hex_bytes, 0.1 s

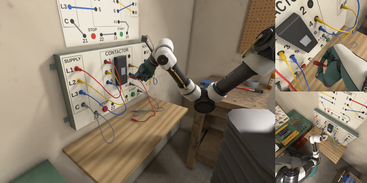R -27 253 718, -73 65 -21, 10 41 91, 1, tips 18 34 106, 19 57 107, 6 45 63, -10 43 56, -22 42 50. Base. Camera 549, -1 41 91, 100 2 0

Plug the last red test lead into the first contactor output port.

8BE7687828E07ED7EFFFF80080D7F27FC7F27F2800800800800800800800800800800800800
